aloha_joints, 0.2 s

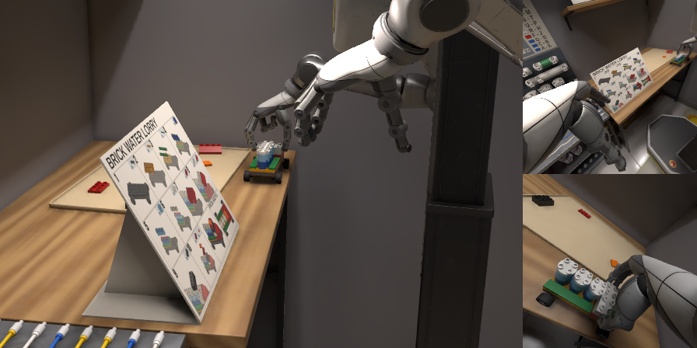R joints -26 20 2 126 23 -63 -1, 371 -393 70, -1 1 -100, 100 8 -1, 60, tips 12 11 134, 26 87 135, 7 87 135, -11 46 60. L joints -56 20 83 136 117 -103 -27, 31 500 345, -7 -33 -94, -98 19 0, 104, tips 9 10 133, 25 -112 135, 6 -113 135, -11 -113 131. Torso joints 873. Base. Camera -86 1430 578, 24 -92 -30, -97 -26 2
[-0.984, 0.344, 1.453, 2.370, 2.045, -1.804, -0.464, 1.00, 0.009, 0.010, 0.133, 0.025, -0.112, 0.135, 0.006, -0.113, 0.135, -0.011, -0.113, 0.131, -0.454, 0.354, 0.038, 2.204, 0.401, -1.096, -0.021, 0.58, 0.012, 0.011, 0.134, 0.026, 0.087, 0.135, 0.007, 0.087, 0.135, -0.011, 0.046, 0.060, 0.873, 0.000, 0.000, 0.000]

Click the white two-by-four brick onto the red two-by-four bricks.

[-0.985, 0.344, 1.454, 2.367, 2.046, -1.805, -0.467, 1.00, 0.009, 0.010, 0.133, 0.025, -0.112, 0.135, 0.006, -0.113, 0.135, -0.011, -0.113, 0.131, -0.458, 0.357, 0.040, 2.218, 0.402, -1.107, -0.016, 0.58, 0.012, 0.011, 0.134, 0.026, 0.088, 0.135, 0.007, 0.087, 0.135, -0.011, 0.046, 0.060, 0.873, 0.000, 0.000, -0.001]
